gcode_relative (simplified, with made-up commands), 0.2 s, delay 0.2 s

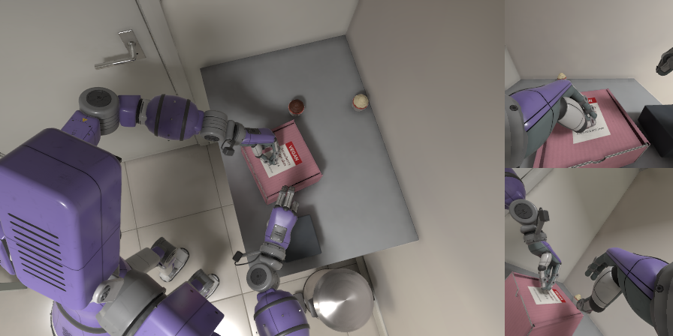R 428 -175 199, 72 24 -65, 61 21 76, 50, tips 15 14 125, 23 79 126, 6 79 126, -10 40 66. L 512 -67 119, -17 -55 -82, -91 40 -7, 0, tips 16 -42 124, 24 -51 125, 6 -49 125, -10 -41 60. Base. Camera 230 -224 1250, 20 16 -97, 63 -78 0

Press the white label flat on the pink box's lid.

T1 G91 G1 X0.0 Y0.0 Z0.0 A0.0 B0.0 C0.0 S50.0
T2 G91 G1 X0.1 Y-0.3 Z-6.3
